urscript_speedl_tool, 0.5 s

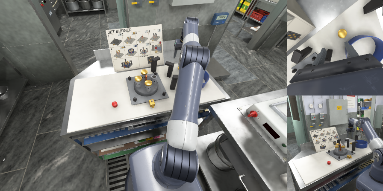R 258 498 741, 0 99 14, 100 1 -6, 63. Base. Head -14 52. Camera 647, 0 79 61, 100 0 0

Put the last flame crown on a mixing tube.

speedl(in_tool([0.030, 0.071, 0.153, -0.03, 0.03, 0.18]), a=5)
rq_move(109)
set_base([0.000, 0.000, 0.000])
set_head([0.00, 0.00])
